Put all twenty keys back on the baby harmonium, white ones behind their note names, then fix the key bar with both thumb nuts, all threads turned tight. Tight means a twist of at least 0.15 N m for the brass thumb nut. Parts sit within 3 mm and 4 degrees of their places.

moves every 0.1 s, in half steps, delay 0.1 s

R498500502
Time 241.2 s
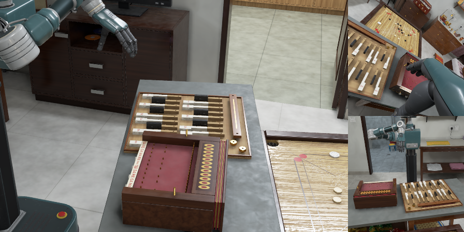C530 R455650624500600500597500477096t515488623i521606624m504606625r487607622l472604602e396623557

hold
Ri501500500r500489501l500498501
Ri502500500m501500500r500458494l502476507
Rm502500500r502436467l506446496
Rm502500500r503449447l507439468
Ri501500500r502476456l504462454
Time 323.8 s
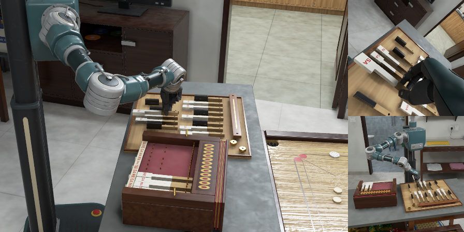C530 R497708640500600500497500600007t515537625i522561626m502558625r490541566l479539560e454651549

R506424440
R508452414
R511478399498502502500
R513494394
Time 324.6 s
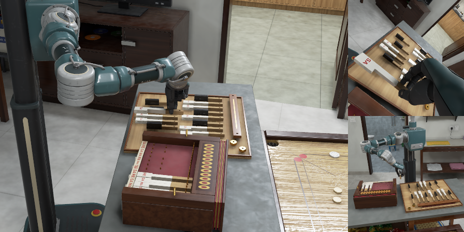C530 R502694603497600500498500600007t515537625i522561626m502558625r490541566l479539560e435640539

R510498393
R511498395
R513498394498500502500
R513500394
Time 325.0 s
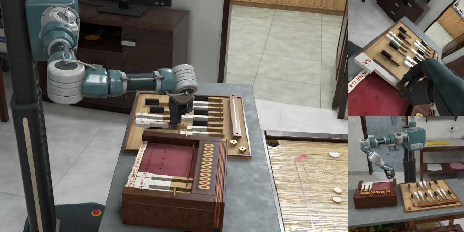C530 R505694579497600500499500600007t515537625i522561626m502558625r490541566l479539560e432638538

R511504397498502502500
R510516403e519504503
R508526414
R507536434498500500500
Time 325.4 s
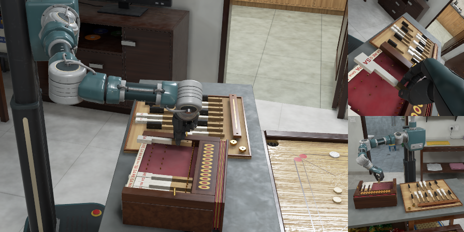C530 R509697557495600500500500600007t515537625i522561626m502558625r490541566l479539560e435639539

R503546455
R501542471
R499530482498500500500
R499514492
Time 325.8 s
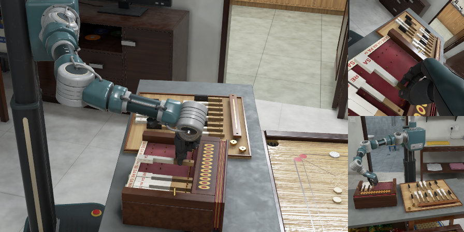C530 R510706548495600499500501600007t515537625i522561626m502558625r490541566l479539560e438642541

hold
R496498503
hold
hold
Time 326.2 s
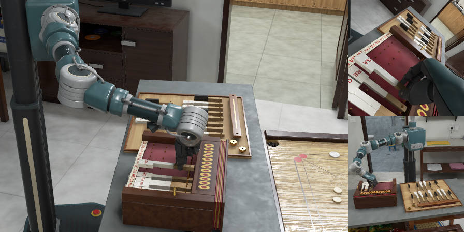C530 R510707547495600499500501600007t515537625i522561626m502558625r490541566l479539560e439642541

R496502503
R497504505
R497506505
R496506503498498500500
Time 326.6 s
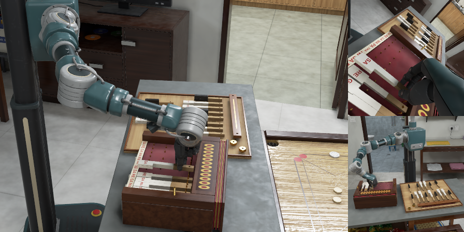C530 R510708547495600499500501600007t515537625i522561626m502558625r490541566l479539560e439643541

R498504502
R499502504500500500500
R499504504
hold
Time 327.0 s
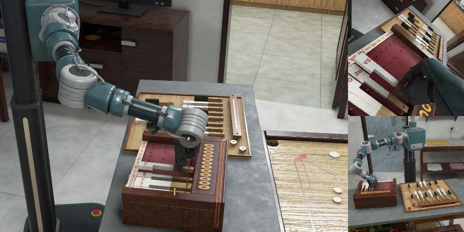C530 R510709547494600499500501600007t515537625i522561626m502558625r490541566l479539560e439643541

R498502500
hold
R496498503
hold
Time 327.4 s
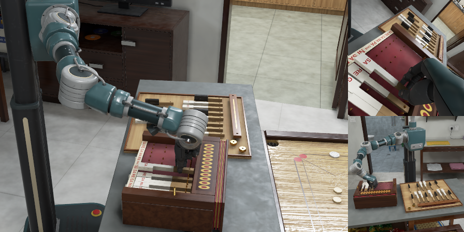C530 R510710547495600499500501600007t515537625i522561626m502558625r490541566l479539560e439643541

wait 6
R496498503500502500500
R496500503500504498500
R496504503
R496508503499500496500
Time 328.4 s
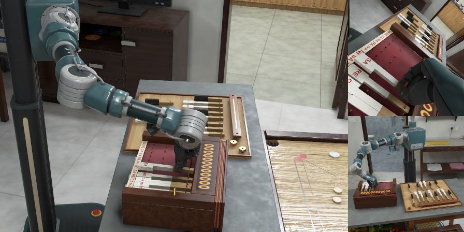C530 R510710547495600499502501600007t515537625i522561626m502558625r490541566l479539560e438643541

R496508503499500494500
R496506501499500494500
R496504501500498498500
R498504502500496500500
